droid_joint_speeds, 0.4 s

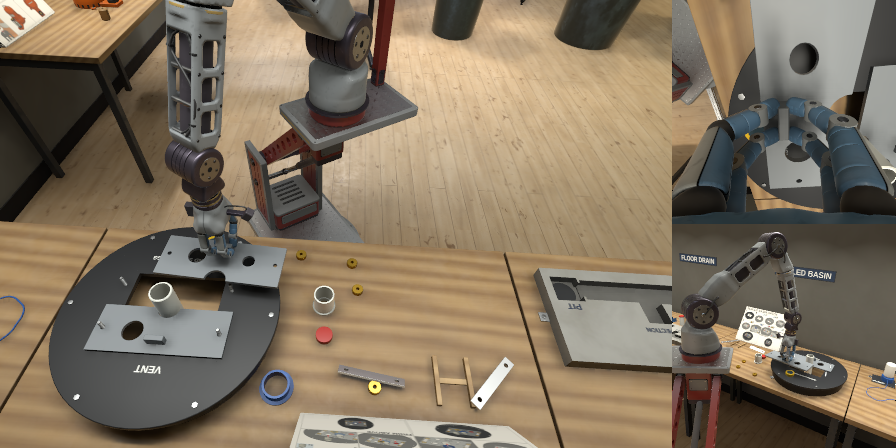R joints 65 43 118 1 20 -28, 386 -431 135, 0 1 -100, 79 -62 -1, 5, tips 18 -11 145, 18 10 146, -18 10 146, -18 -11 145. Torso joints 564. Base. Camera 968 -509 836, -55 36 -75, 52 85 3

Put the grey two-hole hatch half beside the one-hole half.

[0.26, 0.19, -0.50, -0.02, 0.31, -0.38, 1.00, 0.000, 0.000, 0.000, 0.000, 0.000, 0.000, 0.000, 0.000, 0.000, 0.000, -0.001, 0.004, 0.000, 0.000, 0.000, 0.000]
